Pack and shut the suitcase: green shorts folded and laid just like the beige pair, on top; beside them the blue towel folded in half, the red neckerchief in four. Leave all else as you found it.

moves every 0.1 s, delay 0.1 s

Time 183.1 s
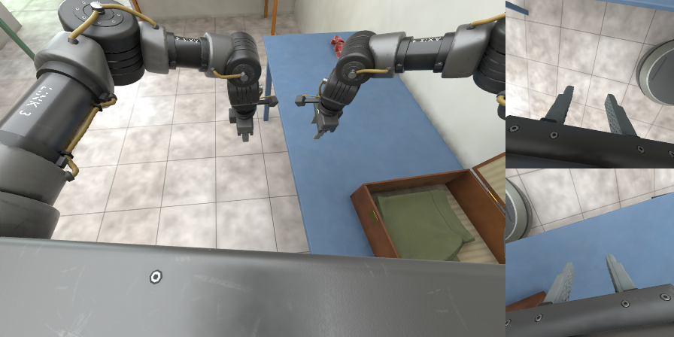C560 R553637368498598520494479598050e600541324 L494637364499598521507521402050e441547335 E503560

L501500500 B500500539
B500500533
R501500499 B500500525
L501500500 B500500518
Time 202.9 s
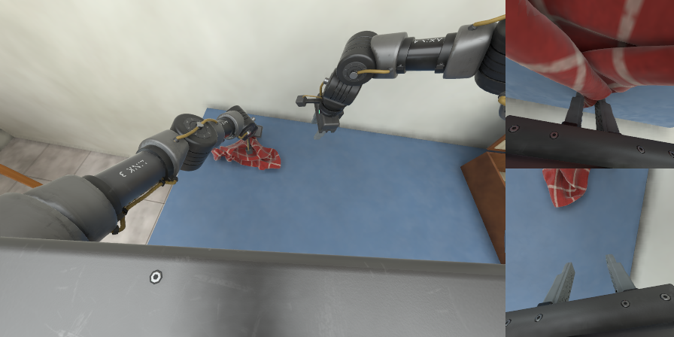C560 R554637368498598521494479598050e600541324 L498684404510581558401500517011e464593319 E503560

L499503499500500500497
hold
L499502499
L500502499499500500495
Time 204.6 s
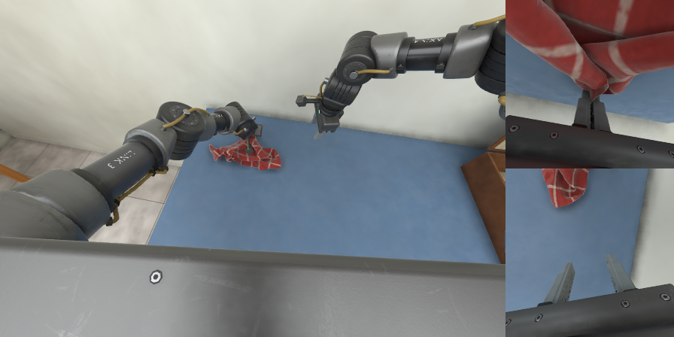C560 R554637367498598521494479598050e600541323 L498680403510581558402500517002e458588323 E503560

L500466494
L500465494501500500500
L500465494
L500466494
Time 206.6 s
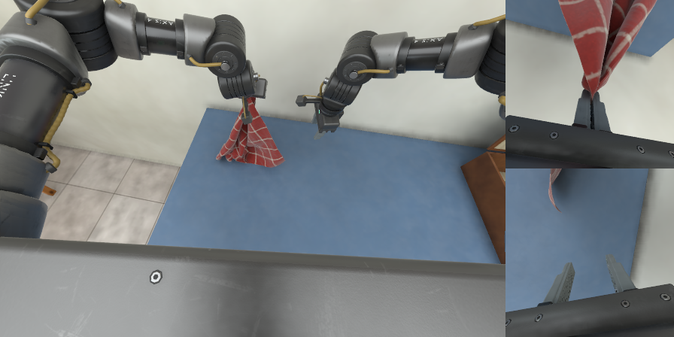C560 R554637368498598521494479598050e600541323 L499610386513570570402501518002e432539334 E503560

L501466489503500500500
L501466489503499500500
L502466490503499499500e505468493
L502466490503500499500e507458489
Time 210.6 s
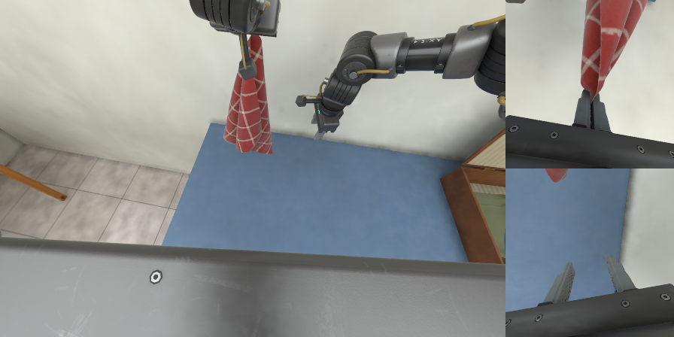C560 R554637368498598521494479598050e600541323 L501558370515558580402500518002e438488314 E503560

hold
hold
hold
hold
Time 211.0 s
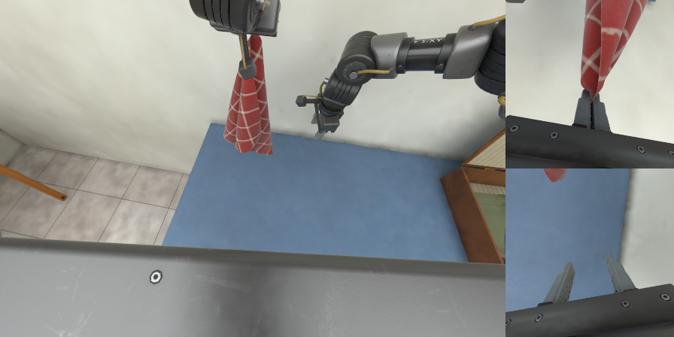C560 R554637368498598521494479598050e600541323 L501558370515558580402500518002e437488314 E503560

hold
hold
hold
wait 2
R500499498500501502500
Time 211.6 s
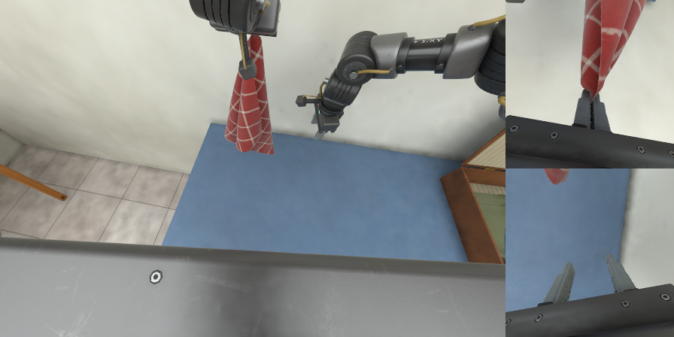C560 R554637368498598521494479598050e600541323 L501558370515558580402500518002e437488314 E503560

R500499496500501505500
R500500493500502508500
R500500491500503510503
R500500489500504512500
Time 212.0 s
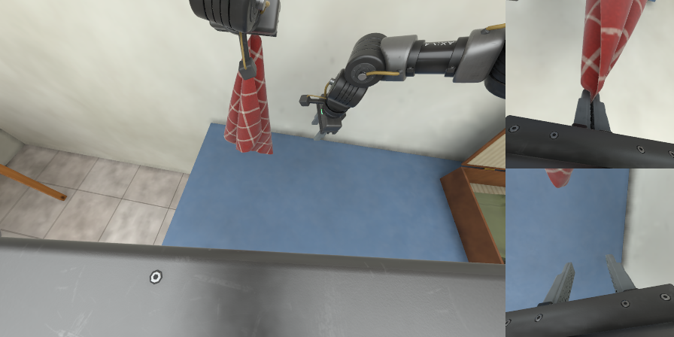C560 R554637366491597521497479598050e605542322 L501558370515558580402500518002e438488314 E503560

R500500488501505515500
R500500488501505516500
R499499488500504515500
R499499488500504515500
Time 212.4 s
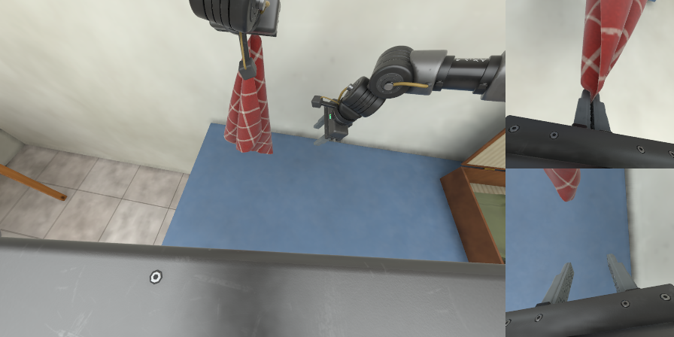C560 R554637361473594522508479597053e618547315 L501558370515558580402500518002e437488314 E503560

R499499488500505516500
R500499488501505515503
R500498488501504515500e525512476
R500498487500504515500
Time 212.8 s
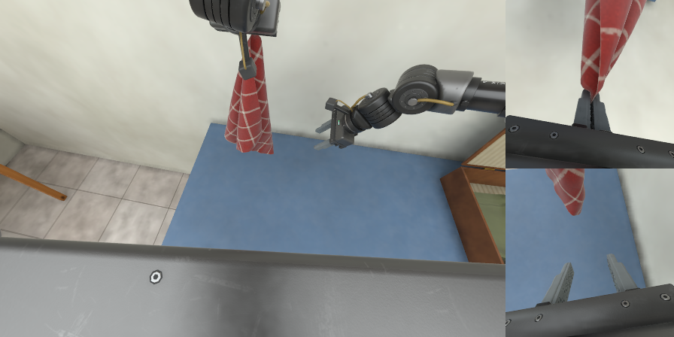C560 R554637356454585525520482596056e632554303 L501558370515558580402500518002e437488314 E503560

R500498488500505515500
R500499488500505516500
R501498489501505516500
R501497488501504515500
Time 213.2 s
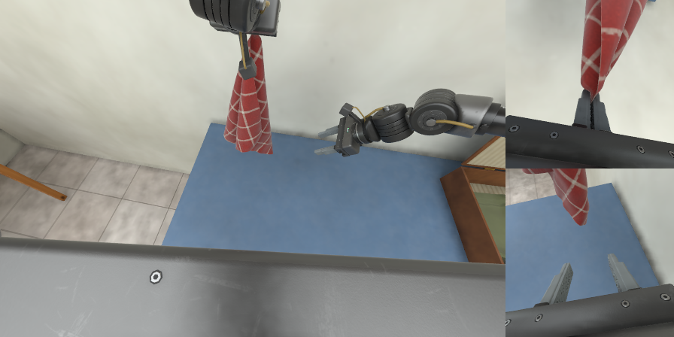C560 R554636352440575529529487595056e639558296 L501557370515558580402500518002e437488314 E503560

R501497488501504515503
R501497489500505515500
R501498488500505515500
R501498490501504514500
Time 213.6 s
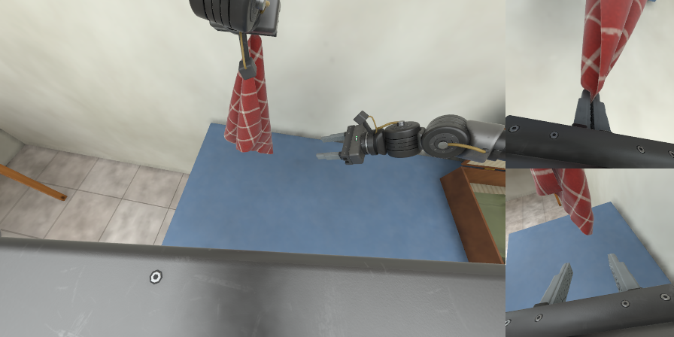C560 R554635347428561533537493593059e645564285 L501557370515558580402500518002e437488314 E503560

R501498491501504512500
R501498493500503509500
R500499495500502507500
R500499498
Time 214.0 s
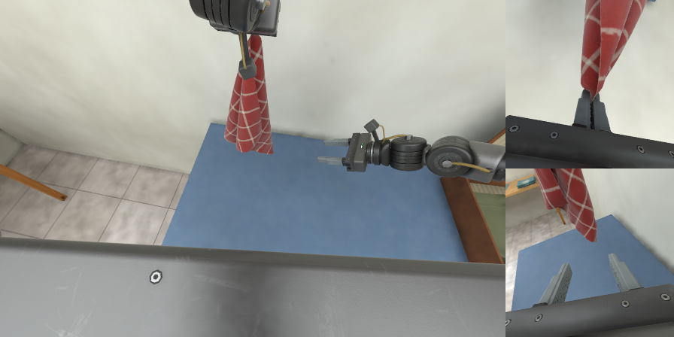C560 R555634343421548537542500591059e648569277 L501557370515558580402500518002e437488314 E503560

hold
hold
hold
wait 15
R496499499500500501507
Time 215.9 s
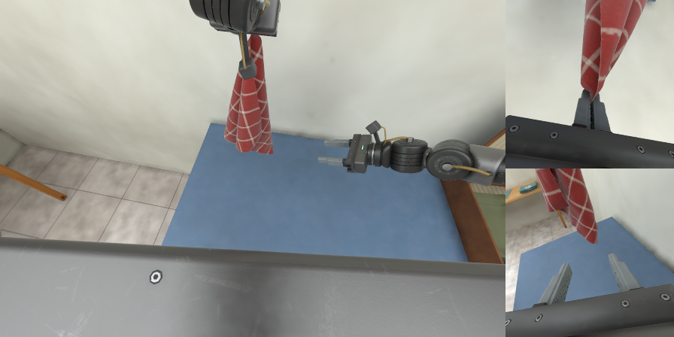C560 R555634343420547538543500590059e649569277 L501557370515558580402500518002e437488314 E503560

R491498499501501501519
R484496498501501502500e496503506
R480495498501502502524e495503508
R477493498501502502500
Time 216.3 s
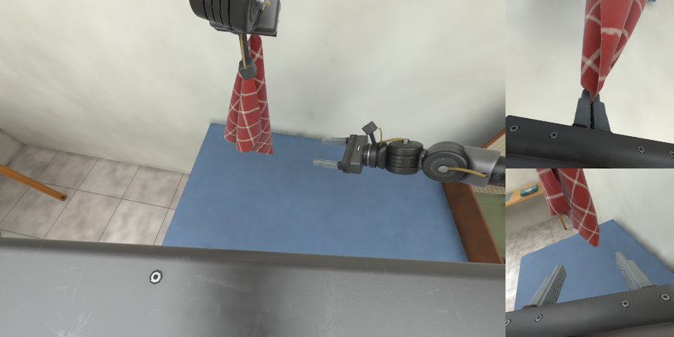C560 R549633343420545539544500590092e647571279 L501557370515558580402500518002e437488314 E503560

R475494498501502502512 L499500500
R475493498502502503500
R478494498501502503506
R484495498501501502500
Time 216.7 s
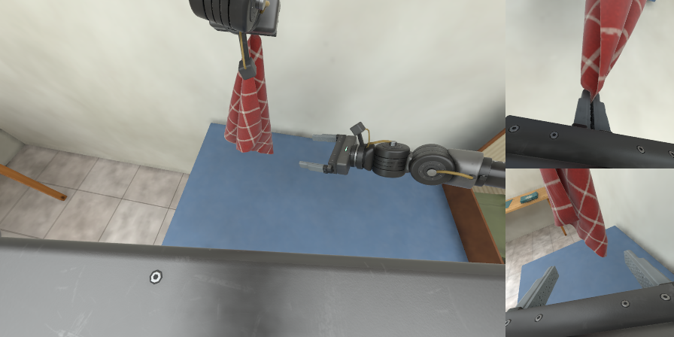C560 R540630342419541542547500588110e644574282 L501558370515558580402500518002e437488314 E503560

R488496499
R493498499
hold
hold
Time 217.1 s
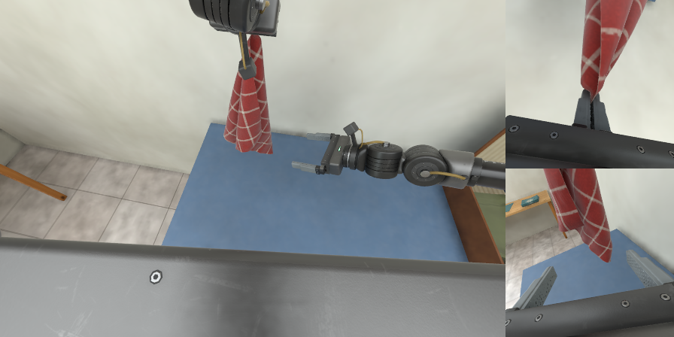C560 R537629341419540543547500588110e643575284 L501558370515558580402500518002e437488314 E503560

hold
R499501501501501501500 L499499500500499500500
R498503501502502502494 L499499500500498500500
R495505501504503504500 L498500500500496500500e509495496
R494505501505503505489 L498500500501495500500e513492493
R492507501506504506500 L497499500501494500500
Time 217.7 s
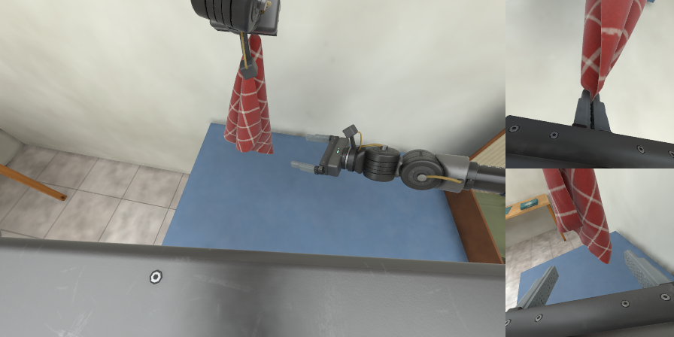C560 R536630342419537546549499587104e643578283 L500558370513558581401500516002e439488313 E503560

R492507501507505507494 L497499499500493500500e516491490
R491508502507505508500 L496499500500493500500
R491508502507505508495 L496499500500493500500e517491489
R491508502507505507500 L496500500500493500500e516492490
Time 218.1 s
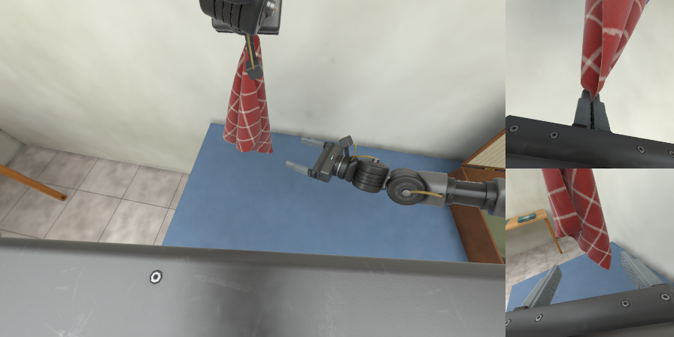C560 R532634343419523554555496584088e638590281 L499557370505557582400500505002e446483309 E503560

R491507501508505507495 L496499500500493500500e517492489
R492507502508505507500 L496500499500493500500e516494491
R491508501507505508494 L496499499500493500500e515495491
R491508501507505508500 L496500499500493500500e514498493
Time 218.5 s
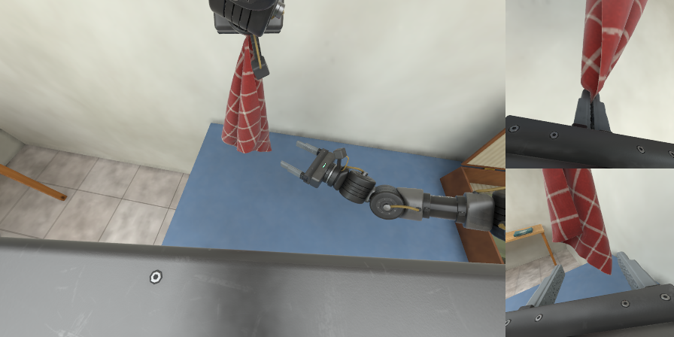C560 R529636343421510561560493580083e634598279 L498557370498557582400500497002e451481306 E503560

R491508501507506508495 L496500500500493500500
R491508502507506507500 L496500500500493500500
R492508502507505507495 L496499500500492500500
R492507501507505507500 L497499500500493500500e513499495
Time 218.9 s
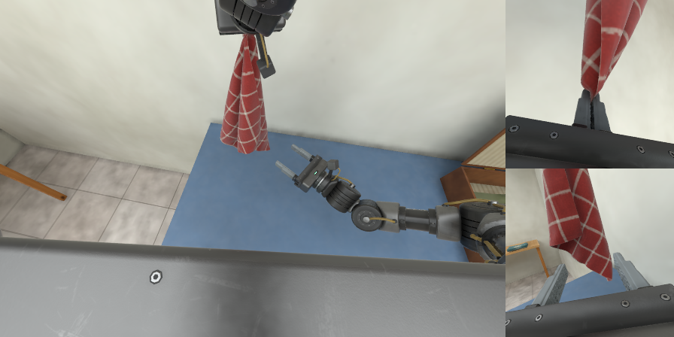C560 R525640344426496567567493574072e626609277 L496557370490557581401501487002e456481304 E503560

R492507501508505508494 L497500499500493500500
R492508501508505508500 L497500499500493500500
R492509501507505507495 L496500499500493500500e512500495
R492508501507505507500 L496499500500493500500e512499493
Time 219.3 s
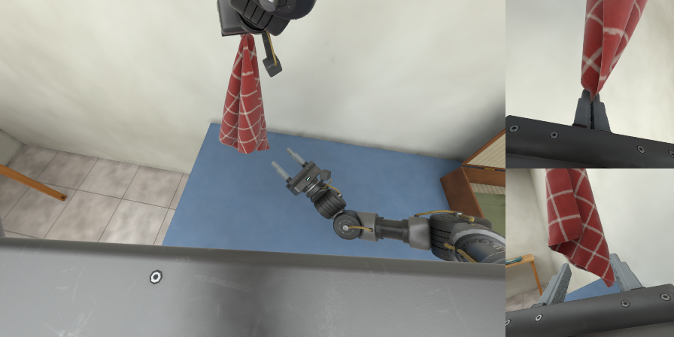C560 R522643345432479570573493568056e612622273 L495557369481557580403501476002e462481302 E503560

R491508501507505507494 L496499499500493500500e513499492
R492507501507505508500 L496500499500493500500e511500495
R492507501507505508495 L496499499500493500500
R492508500507505507500 L496500499500493500500
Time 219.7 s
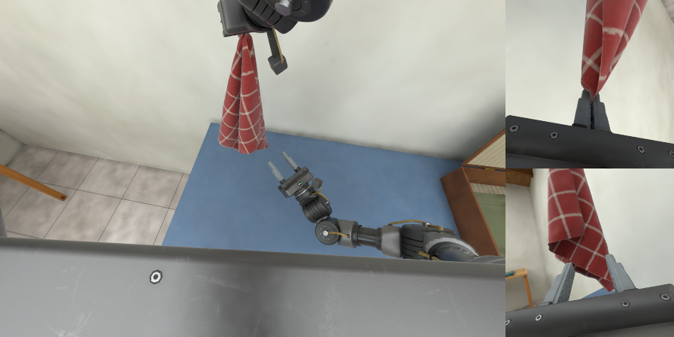C560 R518647345440465572578495562045e598631269 L493557369473557577406501467002e467481300 E503560

R492508500507505507495 L496500499500493500500
R493508501507506508500 L497500500500493500500
R493507501507505508496 L497499499500493500500e506507504
R493506501507505507500 L497499499500493500500
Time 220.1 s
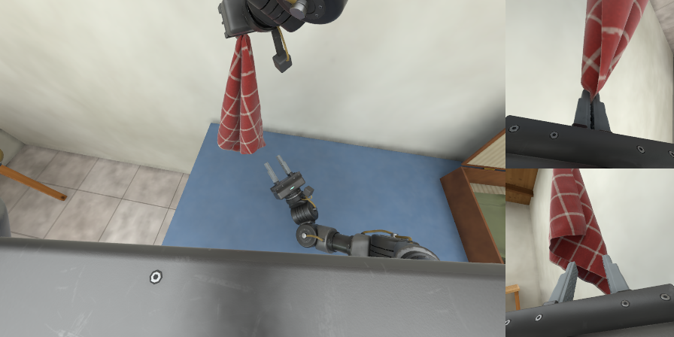C560 R516650345450452572583497556036e579638263 L492557369466557574409501458002e470483300 E503560

R494506500505504505500 L497500499500494500500e502508507
R495506500503503504500 L497500500500496500500
R497505500502502503500 L498500500500497500500
hold
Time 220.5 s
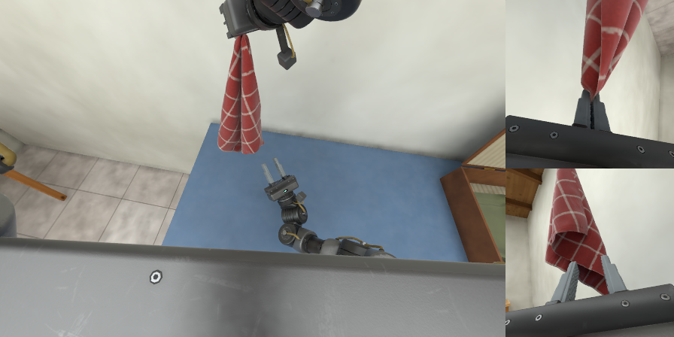C560 R514652345456444570585499552036e564639261 L491557369461558572413501451002e471485302 E503560

R500501500501501501497
hold
hold
hold
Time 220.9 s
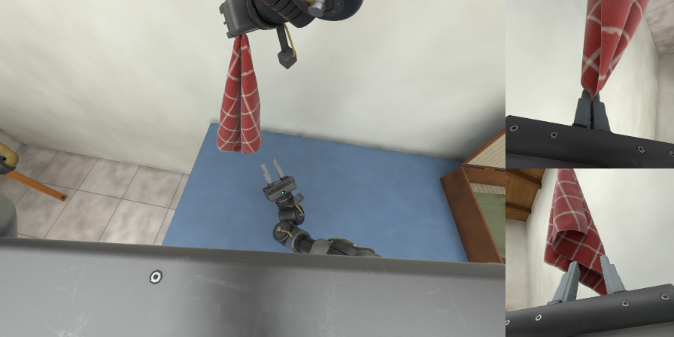C560 R513653345458442570586500551033e558639261 L491557369460557571413501450002e471485302 E503560

hold
hold
hold
hold
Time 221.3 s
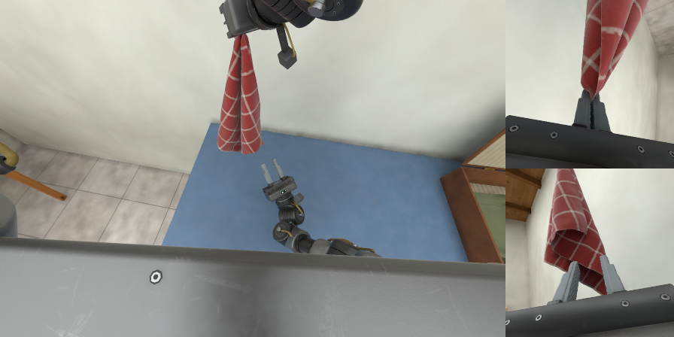C560 R513653345458442570586500551033e558639261 L491557369460557571413501450002e471485302 E503560

hold
hold
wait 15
R498498501
R496496502
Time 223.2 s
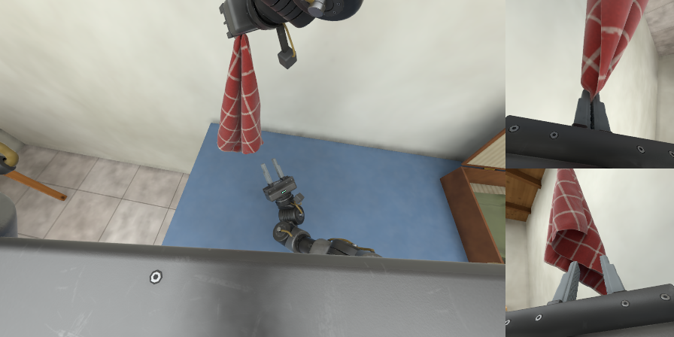C560 R513653345458442570586500551033e558639261 L491557369460557571413501450002e471485302 E503560

R494494504501501501500
R493493505502501501500
R490491507503501501500
R490489508503501501497
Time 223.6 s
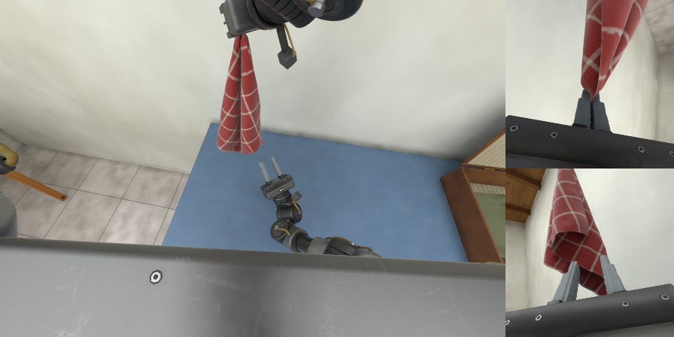C560 R511651347459441570586500551033e556638262 L491557369460557571413501450002e471485302 E503560

R490488508503501502500
R492488508502501502500
R492488508503501501500
R494487508503502501500e496498504
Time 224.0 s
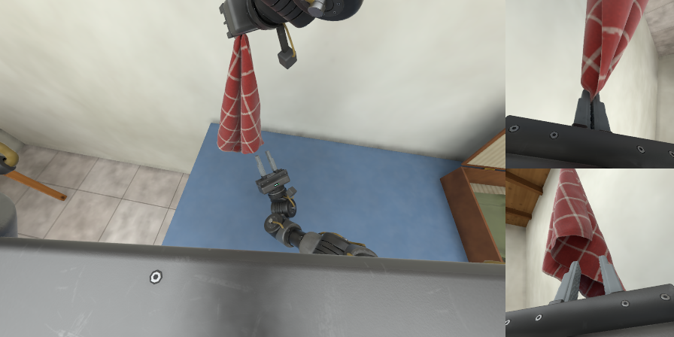C560 R507645350462437568587500549030e550636265 L491557369460557571413501450002e471485302 E503560

R495487508503502501500e500499502
R495487507502501502500e503500501
R496487507501501501497
R497487507501500500500
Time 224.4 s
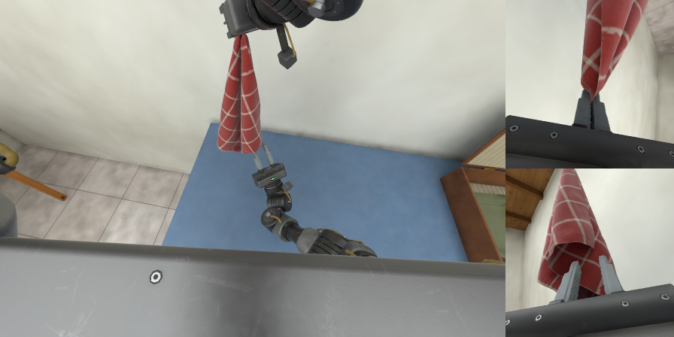C560 R504640353465434566588500547030e551636266 L491557369460557571413501450002e471485302 E503560

R498486507
R498485508
R499485507
R499486506
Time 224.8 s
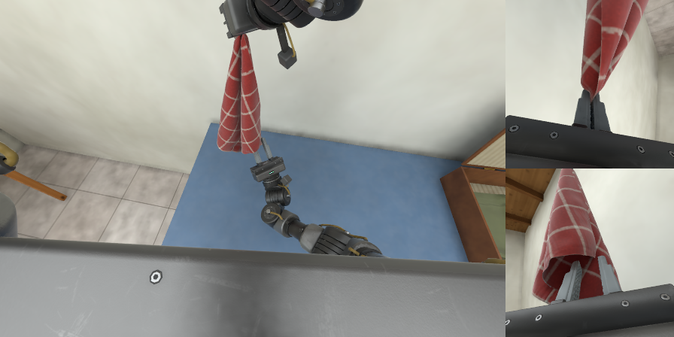C560 R503634357464433565588500547027e555636269 L491557369460557571413501450002e471485302 E503560

R499486505
R499487504
R499490503
R499493502
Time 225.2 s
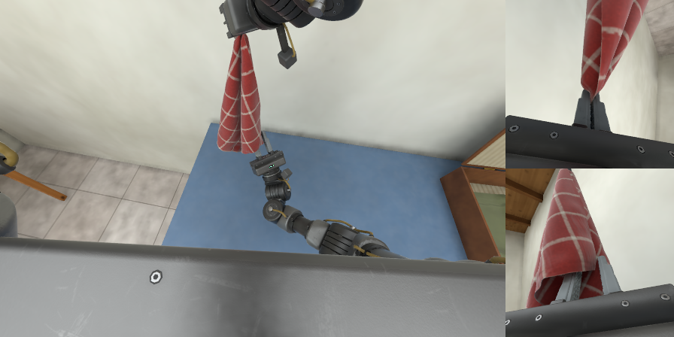C560 R503629359464433565588500547027e560635271 L491557369460557571413501450002e471485302 E503560

hold
hold
hold
R500500500500500500491
hold
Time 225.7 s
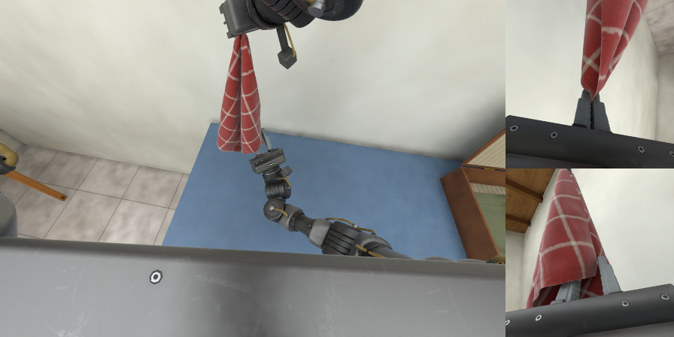C560 R503628359464433565588500547027e560635272 L491557369460557571413501450002e471485302 E503560

hold
hold
hold
hold
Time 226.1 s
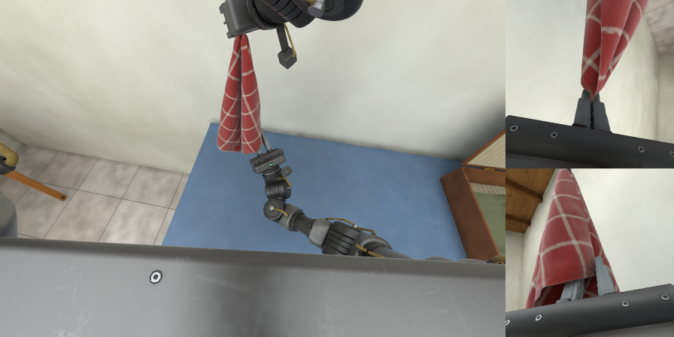C560 R503628359464433566588500547018e560635272 L491557369460557571413501450002e471485302 E503560

R500499499500500500491
hold
hold
R500500500
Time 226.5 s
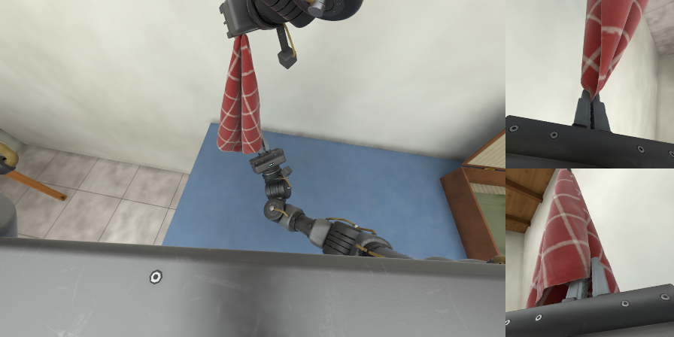C560 R503628359464433566588500547008e561635272 L491557369460557571413501450002e471485302 E503560

hold
hold
R500500500
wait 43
R500500500500500500495
hold
hold
hold
hold
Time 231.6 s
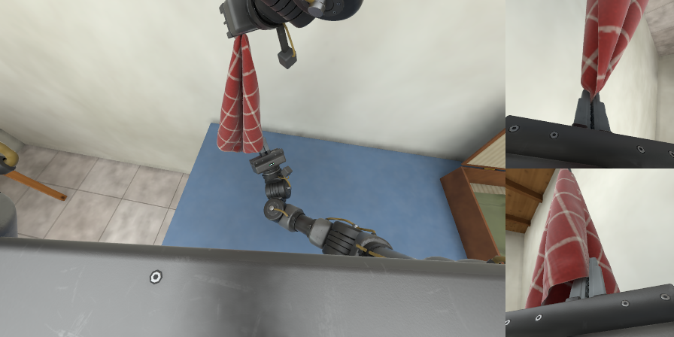C560 R503628359464433566588500547002e560635272 L491557369460557571413501450002e471485302 E503560

hold
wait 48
R502499500500500499500 L499500500
R504499500499501497500 L499501501499501500500
R506499500499501494500 L498502501
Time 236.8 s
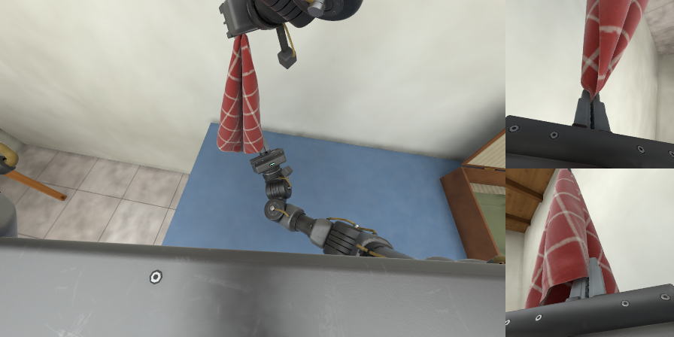C560 R503628359464434566588499547002e561635272 L491557369460558571413501450002e471485302 E503560

R508499499499500491500 L497504501499501500500e497498499
R510498499499500489500 L496505502499501499500e498496498
R512498499498500487500 L496505502499501499500e497496498
R513497499498500487500 L495504502498501499500e496496498
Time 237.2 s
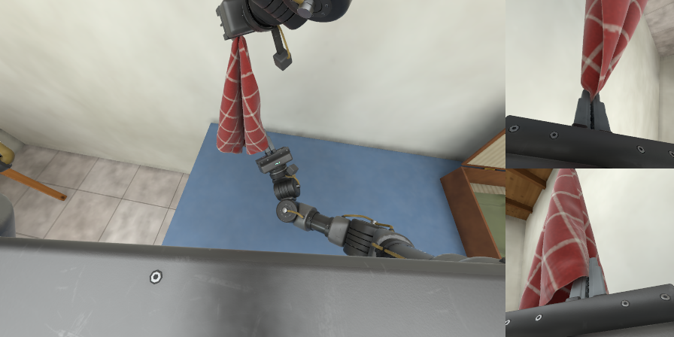C560 R507627359455441567587486547002e578633275 L489559370462559571412501452002e470484302 E503560

R513498499498500487500 L494505502498501500500e496497498
R512497499499500487500 L494506503498502500500e495498501
R512497498499500487500 L494507502499502499500
R513497499498500487500e537481509 L494507502499501499500
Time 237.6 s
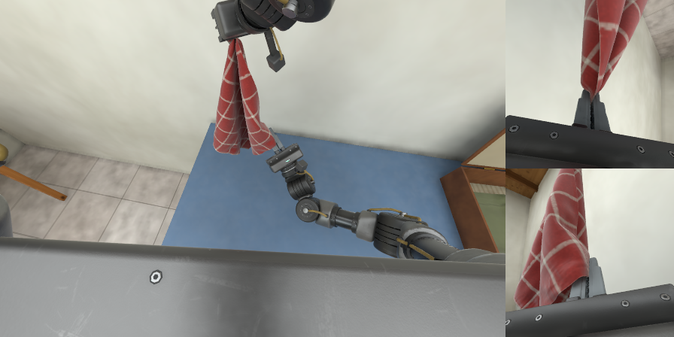C560 R513626358445452569584472547002e595628278 L487561371464561570411500454002e468483302 E503560

R514496499498500487500e536480509 L494508502498501499500
R514495499498500487500e534479508 L494508503
R514495499499500487500 L493508503499502499500
R513494499499500487500 L493508502499502500500
